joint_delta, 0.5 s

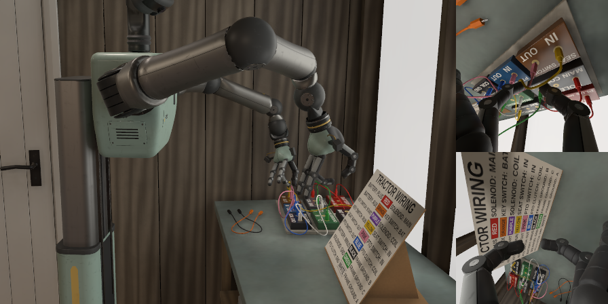R joints 112 34 -108 109 -69 -4 -33, 592 -128 295, 37 7 -93, -88 -28 -37, 22, tips 0 -20 129, 23 102 129, 0 19 131, -23 102 129. L joints 89 74 -113 72 -52 25 -37, 527 554 114, 24 -30 -92, 65 75 -8, 22, tips 0 21 145, 23 -102 129, 0 -19 147, -23 -102 129. Torso joints 860. Base. Camera 363 -1385 606, -4 98 -19, 100 5 1

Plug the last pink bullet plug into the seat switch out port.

R500500500501500500500501t500499500i500500500m500500500r500500501 L446475501476555507515499t500501501i500500500m500501500r500500500 B500500500
